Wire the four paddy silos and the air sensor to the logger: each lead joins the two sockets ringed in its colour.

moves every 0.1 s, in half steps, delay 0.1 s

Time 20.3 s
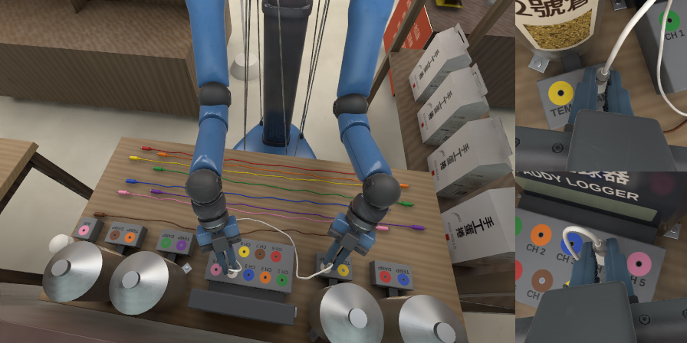C560 R482663273519574436404500472012e469632389 L545666275461574445418500558012e572641385

R501512502 L500512500
R501524502 L500524500
R500528500 L501526502
R500524500 L501526502502498499500
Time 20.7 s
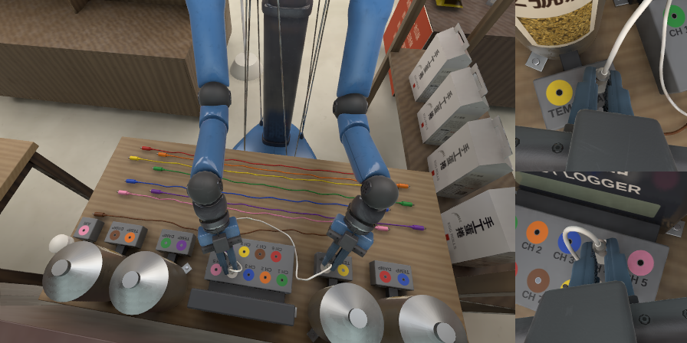C560 R482666273519574436404500472012e469633390 L545669275461574445418500558012e572641385

R499534503 L501536502
R499548503 L501546502
R499548503 L501546502
R500534500 L500534500
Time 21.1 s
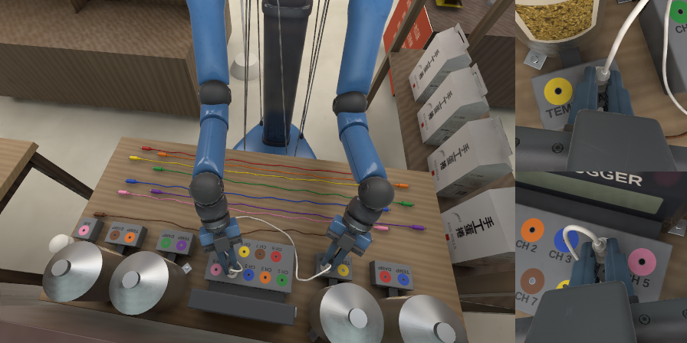C560 R482669273519572433404499472013e469633391 L546671275461572443418501557013e572641386

R500516500 L500514500
R500498500 L500496500
R500494500 L500494500
R500496500 L500496500
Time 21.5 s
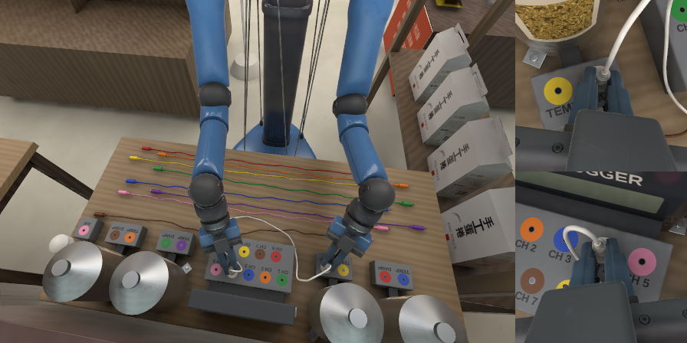C560 R482669273519574436404500472012e469633390 L546672275462575446418500557012e572641386

hold
hold
R500498500500500500510 L500498500500500500510
R501498502500500500508 L500498500500500500508
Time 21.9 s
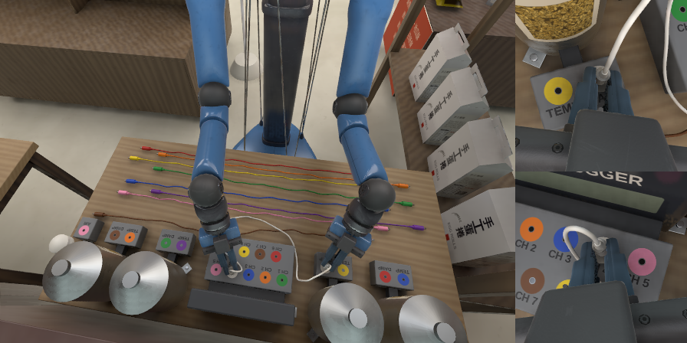C560 R482669273519575436404500472012e469633390 L546672275462575446418500557012e572641385

L500500500
hold
hold
R498498504 L502496503
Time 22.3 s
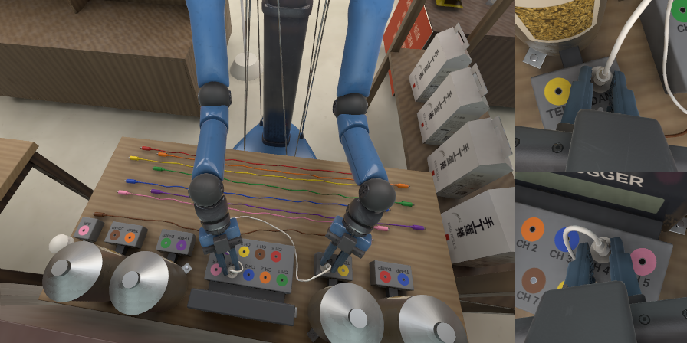C560 R482669273519575436404500472020e469633390 L546672275462575446418500557020e572641385

R494480518 L509480515
R490460534501498502500 L517464527502500499500
R489438544507494508500 L520452533505504490500
R487424545514490515500 L520446530509510480500
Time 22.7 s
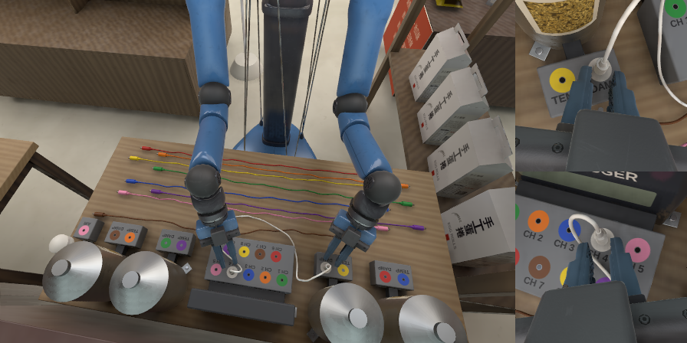C560 R481663278519576437404499470020e469635393 L548666279463576447418500557020e573642387

R485420542517486520500 L515452521512514474500
R480424536521484523500 L509462515514516473500
R461440533522482524500 L507462512514516473500
R443456532522482524500 L506462513513516471500
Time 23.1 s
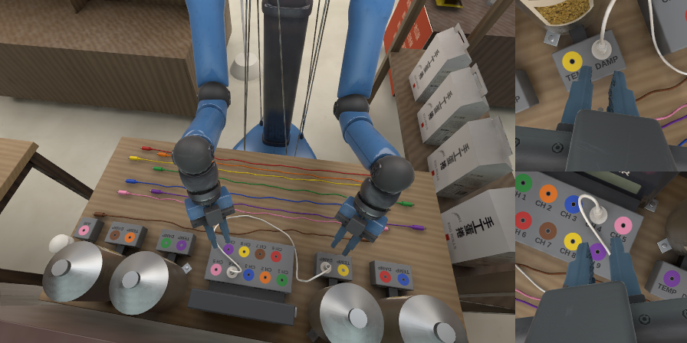C560 R475645288511587451410488458020e468631387 L551655284475588459427511567020e571638380

R428474532522484524500 L507460515515518470500
R421488527522484524500 L508460514513516471500
R417500525522482524500 L514464515508516471500
R417504522519482524500 L519470516505516469500
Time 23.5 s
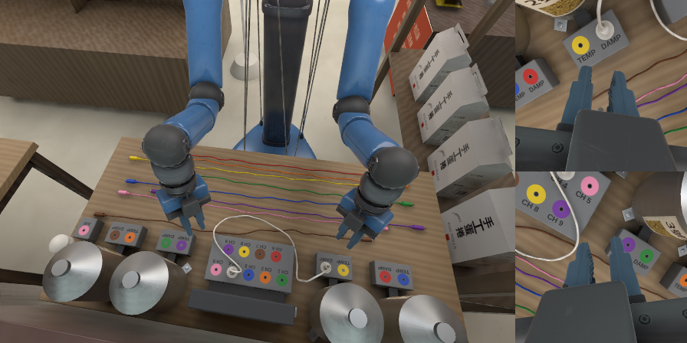C560 R458641294500594467420480444020e463626382 L554647287491595469440520577020e567633373

R418508524519484524500 L524476516497516469500
R418506524520484525500 L530484515493514469500
R418506524518482526500 L532494514496514470500
R418508524517484527500 L532502511500514469500
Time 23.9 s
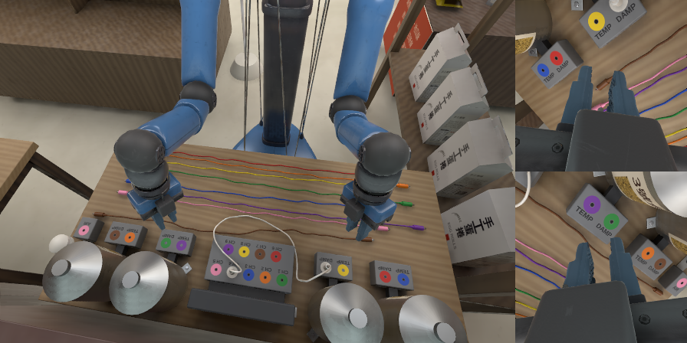C560 R442643298488597478431476432020e460624381 L559643290507594466453533582020e565633374

R418510524518484526500 L533510508505514469500
R420508523521484523500 L532514506508512467500
R420508523522484522500 L529516506514510468500
R420508523522484522500 L529518506515510470500
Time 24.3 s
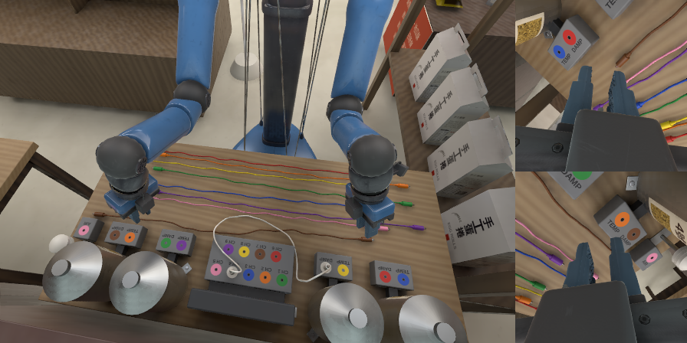C560 R424645304472596490445476420020e455623380 L566645291527591469471538588020e564634376

R420508523521484523500 L528520504518510472500
R418508524520484525500 L526524505521510473500
R418508524520484525500 L524528504522510475500
R418510524519484524500 L521532504523508477500
